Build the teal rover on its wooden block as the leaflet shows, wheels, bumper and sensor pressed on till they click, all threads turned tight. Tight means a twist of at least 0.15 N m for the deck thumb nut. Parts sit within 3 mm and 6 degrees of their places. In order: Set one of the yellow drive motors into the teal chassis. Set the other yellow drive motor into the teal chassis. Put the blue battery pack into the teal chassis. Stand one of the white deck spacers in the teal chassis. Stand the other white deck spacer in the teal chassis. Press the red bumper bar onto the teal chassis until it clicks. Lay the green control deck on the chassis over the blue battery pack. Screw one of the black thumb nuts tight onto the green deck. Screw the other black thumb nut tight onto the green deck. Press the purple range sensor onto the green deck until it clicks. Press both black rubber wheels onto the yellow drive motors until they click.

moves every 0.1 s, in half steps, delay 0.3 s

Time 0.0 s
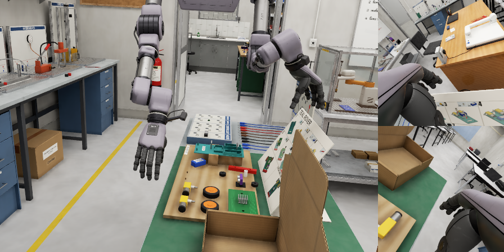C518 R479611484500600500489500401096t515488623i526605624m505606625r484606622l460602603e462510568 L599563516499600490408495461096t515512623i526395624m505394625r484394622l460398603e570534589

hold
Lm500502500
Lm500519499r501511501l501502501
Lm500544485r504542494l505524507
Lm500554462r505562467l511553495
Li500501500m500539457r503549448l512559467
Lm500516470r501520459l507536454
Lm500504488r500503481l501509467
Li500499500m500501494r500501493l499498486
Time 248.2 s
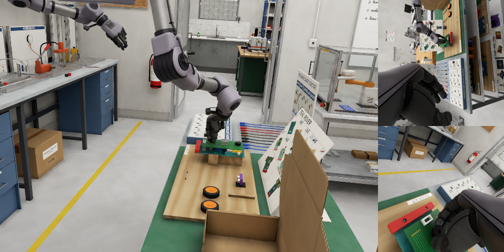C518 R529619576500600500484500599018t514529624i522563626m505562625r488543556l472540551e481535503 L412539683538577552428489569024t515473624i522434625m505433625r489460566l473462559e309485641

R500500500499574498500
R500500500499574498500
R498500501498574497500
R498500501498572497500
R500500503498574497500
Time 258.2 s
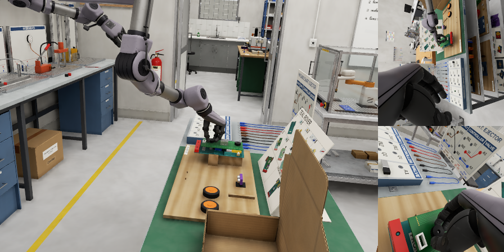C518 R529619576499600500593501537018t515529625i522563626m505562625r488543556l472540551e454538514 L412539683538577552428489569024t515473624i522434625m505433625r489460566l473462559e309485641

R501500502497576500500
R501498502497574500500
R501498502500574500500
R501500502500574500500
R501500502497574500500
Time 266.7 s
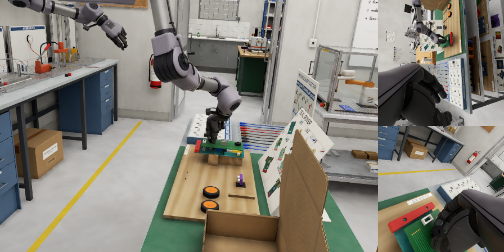C518 R529619576500600500483500599018t514529624i522562626m505562625r488542556l472540551e482534503 L412539683538577552428489569024t515473624i522434625m505433625r489460566l473462559e309485641

R500502500499572498500
R500502500499572498500
R500500500498574497500
R498500501498574497500
R498500501499572498500
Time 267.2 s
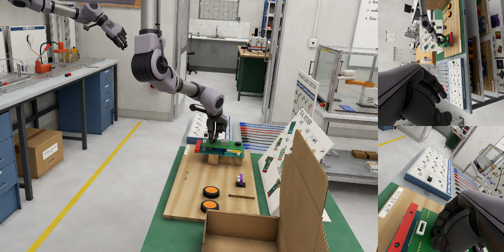C518 R529619576499600500547500588018t514529624i522562626m505562625r488542556l472540551e465536505 L412539683538577552428489569024t515473624i522434625m505433625r489460566l473462559e309485641

R501500502499572498500
R501500502498576497500
R501500502498576497500t504518494i499490496r500501500l500501500
R501500502499574498500
R502500499497574500500
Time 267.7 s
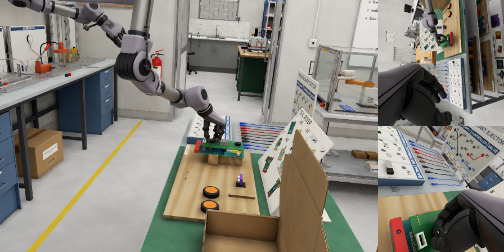C518 R529619576499600501591500540018t514529624i522562626m505562625r488542556l472540551e454538515 L412539683538577552428489569024t515473624i522434625m505433625r489460566l473462559e309485641

R501500502497574500500
R501500502497574500500
R501500502498574501500
R501498502498574501500
R501498502498574501500
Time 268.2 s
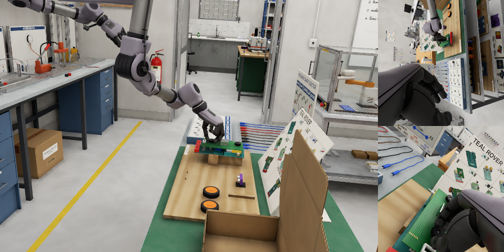C518 R529619576500600501597500475018t515529624i522562625m505562625r488543556l472540551e454540528 L412539683538576552428489569024t515473624i522434625m505433625r489460566l473462559e309485641

R501498502496574501500
R501498502497576502500
R501498502498576501500
R501498502498572501500
R501498502497574502500
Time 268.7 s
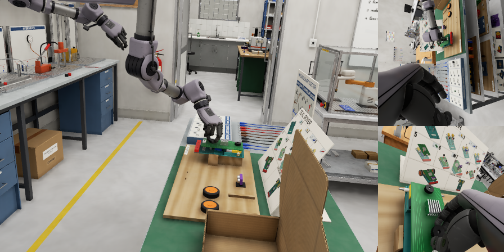C518 R529619576500600501561500421018t515529624i522562625m505562625r488543556l472540551e463540543 L412539683538576552428489569024t515473624i522434625m505433625r489460566l473462559e309485641

R501498502497574502500
R501498502498572501500
R500498500498574501500
R501498502500564503500t502510497i499493498m500496498
Rt500502500i500499500m500499500
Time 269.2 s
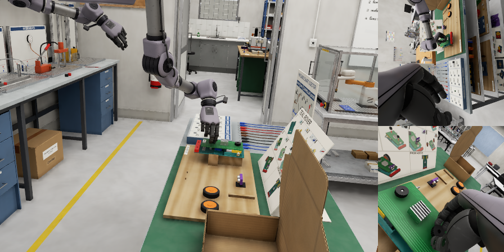C518 R529619576501600500499500400018t515530624i522563625m505562625r488543556l472540551e476538552 L412539683538576552428489569024t515473624i522434625m505433625r489460566l473462559e309485641

R501494502500502503500t500499500i500501500m500501500
R501488502498480501500
R501486502500458500500t500499500
R500490500500430500500i500500499m500500499
R498494501500408500500t500496500i500503500m500503500
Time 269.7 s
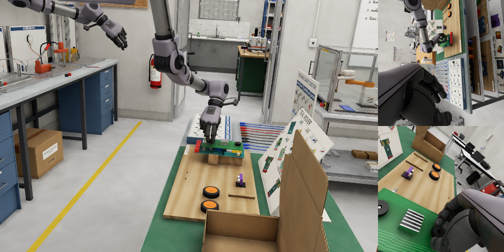C518 R529619576500600500468500405021t515528624i522565626m505564626r488543556l472540551e480537554 L412539683538577552428489569024t515473624i522434625m505433625r489460566l473462559e309485641

R497498500498402501500t500498500i500504500m500505500r500499502l500499502
R497498500499400498500r500499505l501498505
R497500500499400498500r500497506l501498506
R497500500502402499500r500498506l500499505
R500500500502400499500r500499505l500499503
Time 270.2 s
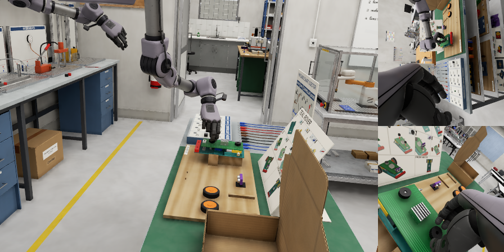C518 R529617577499600500537500407027t515525624i522568625m505568625r488542557l472540552e464540545 L412539683538577552428489569024t515473624i522434625m505433625r489460566l473462559e309485641

R499500498502400499500l500500502
R497502500502402499500
R499502498502400499500r500500501l500500501
R498502497502398499500
R500502497502400499500
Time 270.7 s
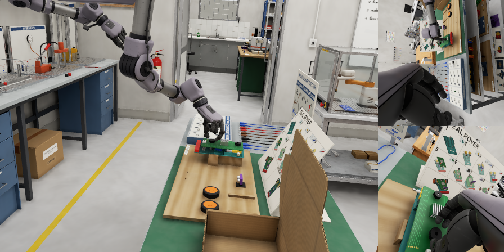C518 R529616577499600499595500470028t515526624i522568625m505569625r489540565l473538559e453539526 L412539683538577552428489569024t515473624i522434625m505433625r489460566l473462559e309485641

R499502498501408502500
R502504499501414502500
R500510500502432499500
R500514500502458499500
R498510501501480502500
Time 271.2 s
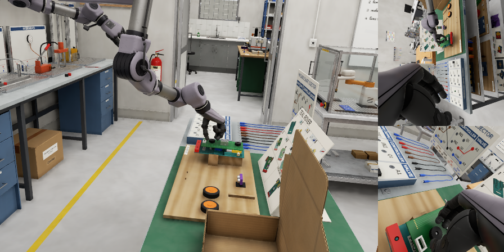C518 R528617577500600499584501554028t515526624i522568625m505569625r489540566l473538559e456537510 L412539683538577552428489569024t515473624i522434625m505433625r489460566l473462559e309485641

hold
hold
Rt500502500i500498500m500498500
R500502497t500505500i500495500m500495500
Rt500505500m500492500
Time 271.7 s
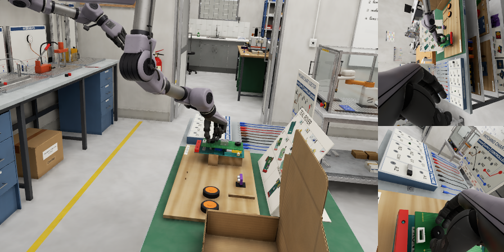C518 R529619577501600500567500574028t515526624i522568625m505569625r489540566l473538559e460537508 L412539683538577552428489569024t515473624i522434625m505433625r489460566l473462559e309485641

R500502500t500499500i500495500m500495500
Rt501500500i500499500m500499500
Rt501508498i500497499m500498499r500500499l500500499
Rt501516496i500495498m500496498r500500497l500500497
Rt501519495i499492498m500493497
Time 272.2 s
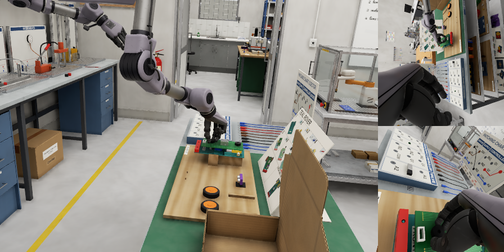C518 R529619577500600500567500574021t515527625i522563626m505563626r489540566l473538559e460537508 L412539683538577552428489569024t515473624i522434625m505433625r489460566l473462559e309485641

Rt501517495r500500497l500500498
Ri499492498m500492497r500500497l500500498
Rt502517495l500500498
Rr500500497l500500498
hold
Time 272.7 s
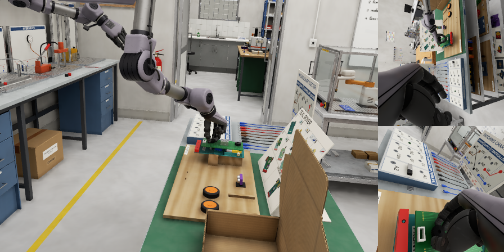C518 R528619576500600500567500574018t515530624i522563625m505563625r489540562l473538556e460537508 L412539683538577552428489569024t515473624i522434625m505433625r489460566l473462559e309485641

R500500500500506500500r500501497l500501498
R500500500500530500500
R501500502500554500500
R500500503500568500500r500501499l500501498
R500500503500570500500
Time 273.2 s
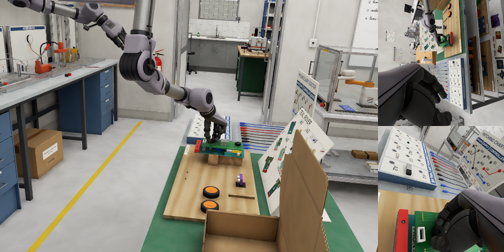C518 R529619576500600500570500572018t515530624i522563625m505563625r488541558l473538553e459537508 L412539683538577552428489569024t515473624i522434625m505433625r489460566l473462559e309485641

R501500502499570498500
R501500502499570498500r500501499l500501499
R500500500500572500500
R500500500500570500500
R501500502500570500500
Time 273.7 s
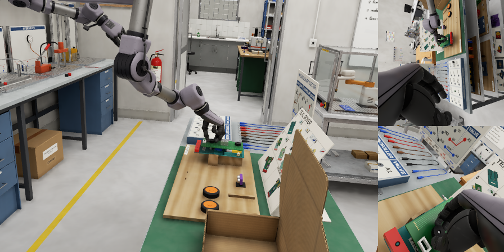C518 R529619577500600500598500519018t514530624i522563625m505563625r488542556l472539551e454538516 L412539683538576552428489569024t515473624i522434625m505433625r489460566l473462559e309485641

R501500502500572500500
R501500502498570501500
R501500502498572501500
R501500502498572501500
R500500503498570501500
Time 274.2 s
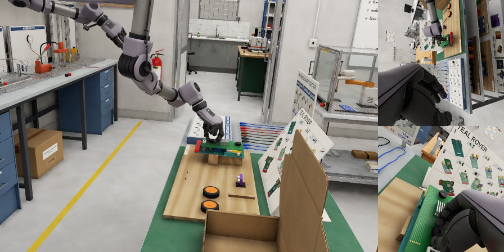C518 R529619577500600501588500452018t514530624i522563625m505563625r488543556l472540550e455540533 L412539683538576552428489569024t515473624i522434625m505433625r489460566l473462559e309485641

R500500503498570501500
R501500502498570501500
R501500502500570500500
R501500502500570500500
R501500502500572503500
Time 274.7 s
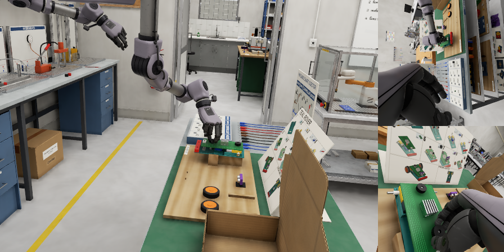C518 R529619577500600500543500410018t514530624i522563626m505563625r488543556l472540550e465540546 L412539683538576552428489569024t515473624i522434625m505433625r489460566l473462559e309485641

R501498502500570503500
R501498502501570502500
R501500502501564502500t503511497i499494498m500494497
R501498502501538502500t501503499i500498499m500498499
R500496503501510502500t499500500i500501500m500501500
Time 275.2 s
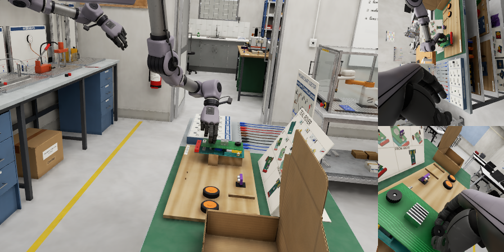C518 R529619576501600500487500401018t514530624i522563626m505563625r488543556l472540550e476538553 L412539683538576552428489569024t515473624i522434625m505433625r489460566l473462559e309485641

R498490501501484502500t499499500
R500486500498462501500m500501500
R500488500500434500500t500499500i500500499
R498496501500410500500t500496500i500504500m500503500r500500501l500500501
R497498500500398500500t501496500m500503500r500499505l500499504
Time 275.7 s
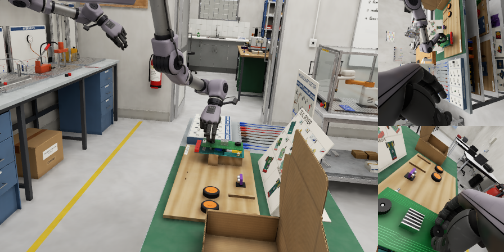C518 R529618576500600500473500404021t514529624i522566626m505565626r488543556l472540550e481537554 L412539683538577552428489569024t515473624i522434625m505433625r489460566l473462559e309485641

R498498501500398500500r500497506l501498506
R500498500500398497500r500498507l501498506
R499502498500398497500r500499505l500499504
R496502498502400499500i500499499l500499503
R497500500502398499500r500500502
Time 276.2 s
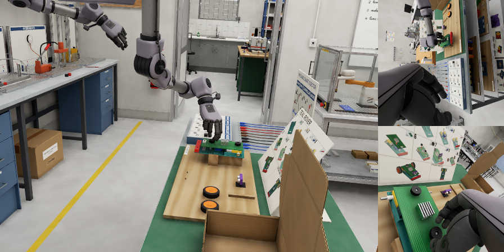C518 R529616577499600500560500420028t515525624i522569626m505568626r489540562l473538556e461540542 L412539683538577552428489569024t515473624i522434625m505433625r489460566l473462559e309485641

R499500498502398499500l500500501
R499502498502398499500
R499502498503398500500
R499502498503398500500
R502502499503404500500
